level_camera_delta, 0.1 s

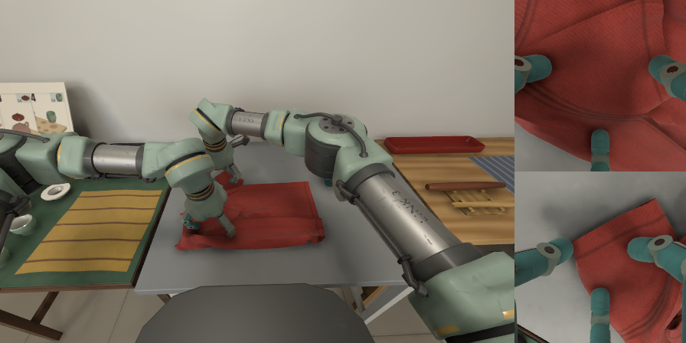R -110 460 495, 0 97 24, 3 24 -97, 52, tips 0 -34 147, 30 17 146, -29 17 147. L -108 459 325, 5 98 20, 22 -21 95, 88, tips 0 52 147, 45 -26 147, -45 -26 147. Base. Camera 486, 0 67 75, 100 0 0

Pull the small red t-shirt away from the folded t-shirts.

R500500500500500500501t500500500i500500500m501500500 L500504500500500500501t500500500i500500500m500500500 B500500500
